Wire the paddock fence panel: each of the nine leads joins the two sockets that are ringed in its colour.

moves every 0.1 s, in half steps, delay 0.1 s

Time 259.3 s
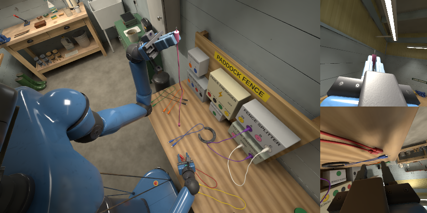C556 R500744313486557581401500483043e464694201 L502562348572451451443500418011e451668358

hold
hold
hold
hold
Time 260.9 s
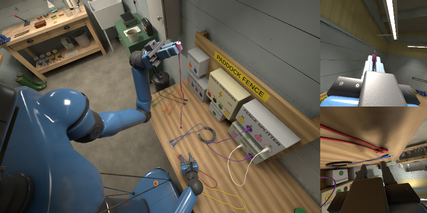C556 R505744312486557581402500483043e465694203 L504571346571450451443500418011e448674352

R540498496 L512576481
R533498497 L512574481
R523498498498500499500 L512574481
R514500498 L511574483
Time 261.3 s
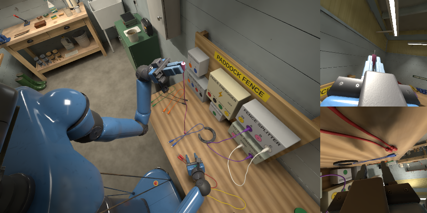C556 R513744311485557581402499482043e468694207 L507588342572450451443500418011e442684337

L510572485
R501500498 L509568487
L507562486
L506556488
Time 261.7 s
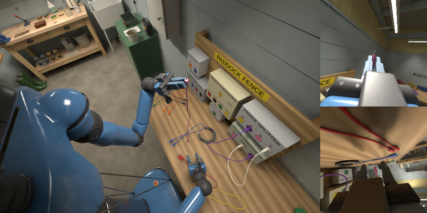C556 R515744311485557580402500482043e469694208 L509603339572450451443500418011e435690324

L505546491
L503536495
L502524496
L502516496
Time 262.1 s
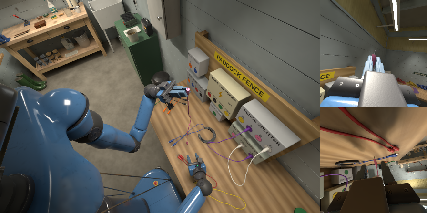C556 R515744311485557580402500482043e469694208 L510613337572451451443500418011e430692316

L501508498
hold
hold
hold
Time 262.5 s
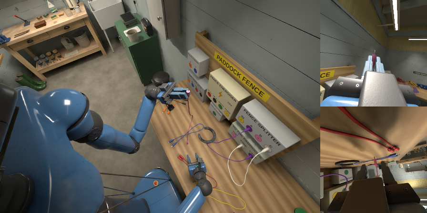C556 R515744311485557580402500482043e469694208 L510614337572451451443500418011e430692315

hold
hold
R498502508501502498500
R496506521502502496500
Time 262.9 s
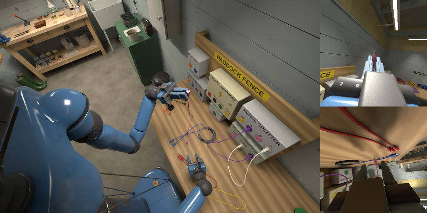C556 R515744311485557581402500482043e469694208 L510614337572451451443500418011e430692315

R493510537505502496500
R489514548
R488514554502500496500
R488514559500498496500
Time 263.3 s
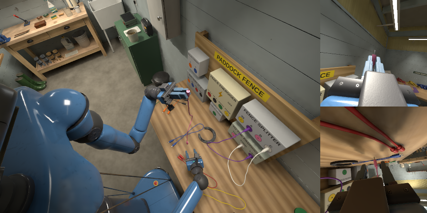C556 R513746320488556582401503483043e471693211 L510614337572451451443500418011e430692315

R487512556
R487510552502500496500
R492506538
R494502526501500498460
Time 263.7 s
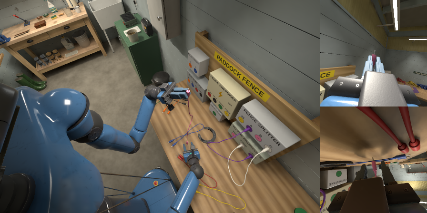C556 R510749332489556582402506483043e475692219 L510614337572451451443500418011e430692315

R496500512501500498460
R499500502500500500460
hold
R500498500500500500460
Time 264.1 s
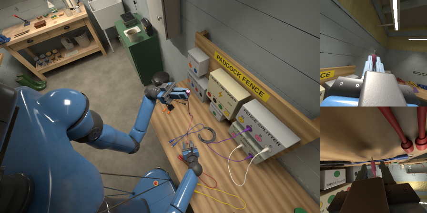C556 R509749334489556582402506483033e476692221 L510614337572451451443500418011e430692315

hold
hold
hold
R501498498 L503502499
R502492496502498496500 L512512495499502506500
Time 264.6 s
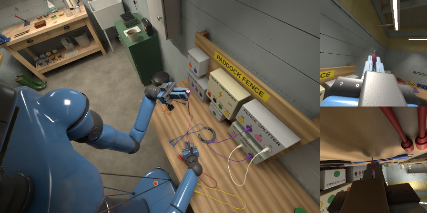C556 R509749335489556582402506483012e476692221 L510614337572451451443500418011e430692315

R504482493502496492500 L526524489502502514500
R507472486504492484500 L544546480503502526500
R508464479505488478500 L562570471502504539500
R513454471506486471500 L575598462502504553500
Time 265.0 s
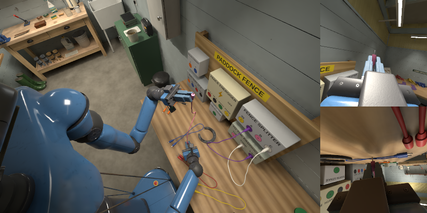C556 R510746333490555583403513480012e475692219 L516620334576459449442494418011e430692315

R516448463505482464500 L580618458502500562500
R519442454501478453500 L576634456504496567500
R522438444498476447500 L568644458506494572500
R529438434495474444500 L554650465508488573500
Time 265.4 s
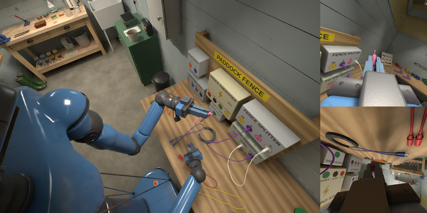C556 R514735325494555583414540468012e471693211 L533645326585495448449471419011e432692313

R534442428491474442500 L540652471509482574500
R537446422485476441500 L523650478512476573500
R539448419481478441500 L508642488516470571500
R543450416477478443500 L496628500518464565500
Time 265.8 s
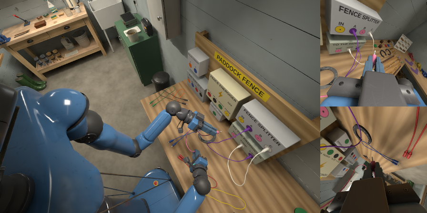C556 R521722309504561579446568450012e465694204 L542678319580545460480456412011e434692310

R545454415474478446500 L487614507522458558500
R547458416468478448500 L487596516524458546500
R551460418465478449500 L497580523524462532500
R552466423461478453500 L518572527519472521500
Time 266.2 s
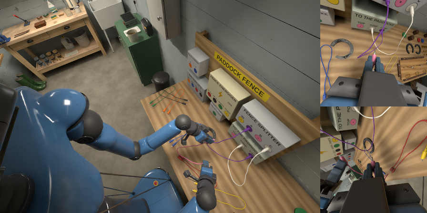C556 R531711291519570568486571431012e462693201 L540703320560579490524470408011e436692307

R553470431456476458500 L536572527514482512500
R554472442456476462500 L554576525506490505500
R552476455460476468500 L569580524502496501500
R549482469465478476500 L573578524
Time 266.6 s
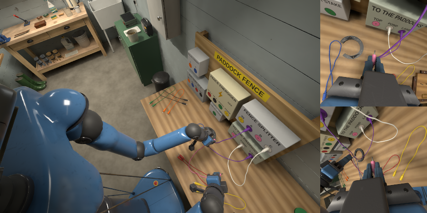C556 R543703274535581548524542413012e467694205 L549722326551586508541484410011e445690307

R546484476472482481500 L569570524498500499500
R538486483479486485500 L559556521
R530488490486490488500 L547542517
R521492495493494492500 L532528512
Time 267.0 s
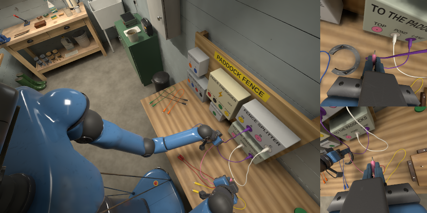C556 R552701269540584538539522410012e472693209 L562736330550586508542483411011e454687309

R515494497 L521516508499500497500
L509506505
R503498499
R500500500
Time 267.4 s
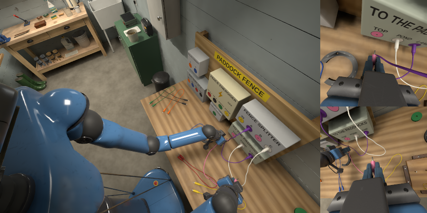C556 R555699269542583536542518411012e474693210 L567740332551585507542483411011e459685311

hold
hold
hold
hold
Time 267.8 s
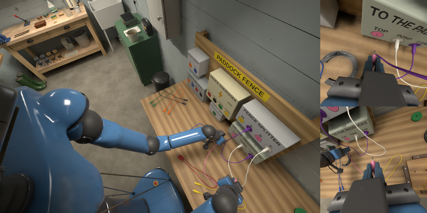C556 R556699269542583536542518411012e474693210 L567740332552585507542482411011e459685311

L520500510
L537502519
L543500522
L539500520
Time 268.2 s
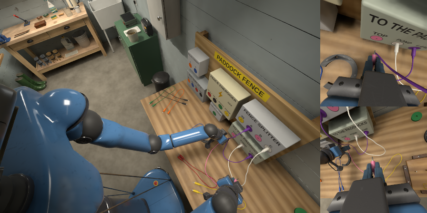C556 R555699269542583536542518411012e474693210 L571740334552585507541482411011e463682312

L531498514
L524496510
L519496507501500498500
L514496507
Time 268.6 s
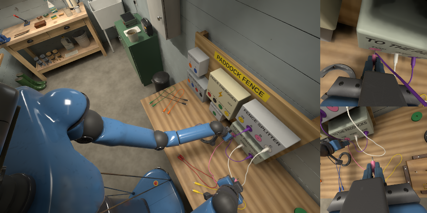C556 R556700269542583536542518411012e474693210 L578740338551585507542483411011e471677315

L515496505
L521494508502500496500
L522494509503498495500
L526492511
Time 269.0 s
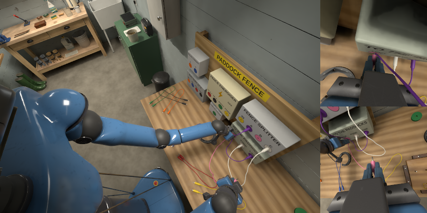C556 R555699269542583536542518411012e474693210 L580740338551586507542483411011e474675316

L531490514502500492500
L535490515503500490500
R507504504500500500500
hold
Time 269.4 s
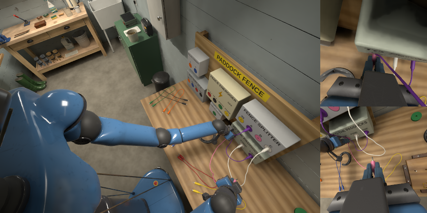C556 R554699268542583536542518411012e474693210 L581740339551586507541483411011e476673316

L522492509504498493500
L515496505503498495500
L513496505
L513496505
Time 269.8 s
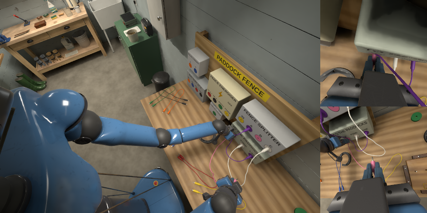C556 R555699268542583536542518411012e474693210 L581740339551586508542483411011e476674316

hold
hold
L508498502501500498500
L503498499500500500511
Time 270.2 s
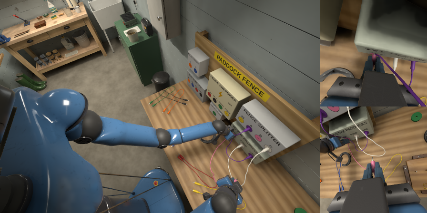C556 R555699269542583536542518411012e474693210 L581740339551585508542483411011e475674316

hold
hold
hold
L496498498
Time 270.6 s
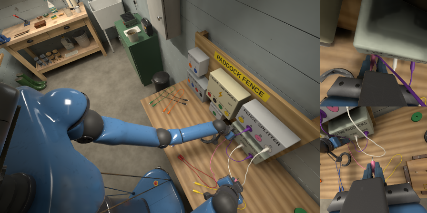C556 R556700269542583536542518411012e474693210 L582740339551586508542483411022e475674316

R498498499 L490500497
L488500496
L493500496
hold
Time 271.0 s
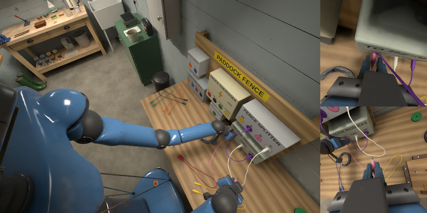C556 R555699269542583536542518411012e474693210 L580740338551585508542483411022e473676315

L498500499
L498500499500500500478
hold
hold
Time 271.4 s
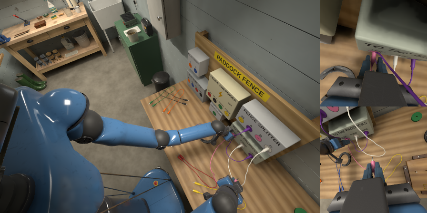C556 R556699269542583536542518411012e474693210 L580740338551586508542483411022e473676315

hold
hold
hold
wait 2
L509496505499500497500
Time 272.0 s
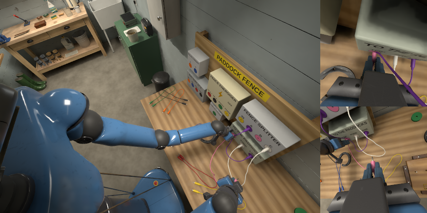C556 R556699269542583536542518411012e474693210 L579740338551585508542483411011e473676315

L516496508500500496500
L524492510
L531490514503498495500
L538490517505498491500
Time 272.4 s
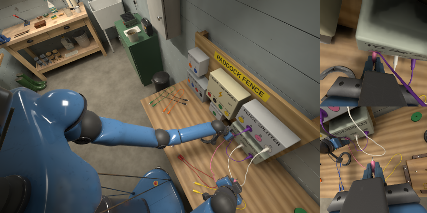C556 R554699268542583536542518411012e474693210 L579740338551586507542483411011e474675316

L543488517
L540488518504498488500
L535486515
L524488510502498492500
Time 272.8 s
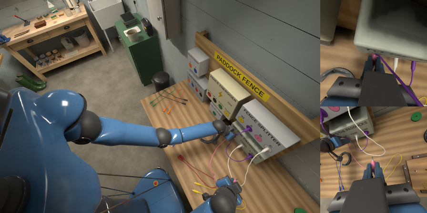C556 R555699268542583536542518411012e474693210 L581741339551586507542483411012e476673316

L515490505503500495500
L513492505503500495500
L513492505
hold
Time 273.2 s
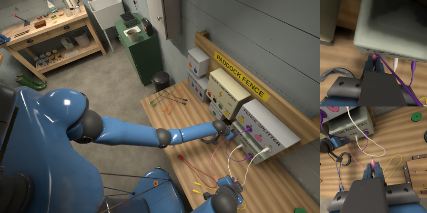C556 R555699269542583536542518411012e474693210 L581741339551586507542483411011e475674316

hold
L507498504499498497500
L499504502500498500500
L491506500500500500500
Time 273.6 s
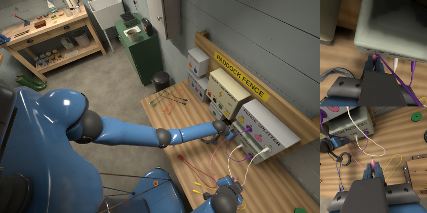C556 R555699269542583536542518411012e474693210 L581741339551586507542483411011e475674316

L484506496
L477504493
L472504488
L464504486
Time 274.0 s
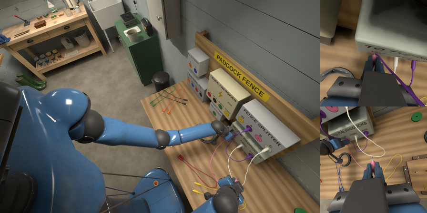C556 R556700269542583536542518411012e474693210 L580741338552585508541483411011e473676315

L463502485
L459498479
L447498473
L437498470
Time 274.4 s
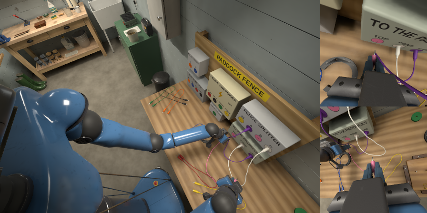C556 R555699269542583536542518411012e474693210 L570741334551586507542483411011e465681313

L435496469501500498500
L435494469
L435494469
L435496469499500497500
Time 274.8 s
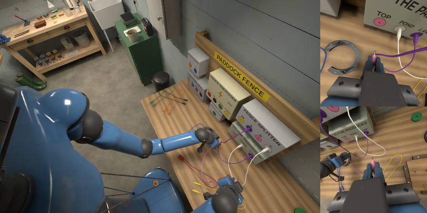C556 R556699269542583536542518411012e474693210 L556740327552585508542483411011e449689308

L437496470
L437496470
L437496470
L435496469501500498500
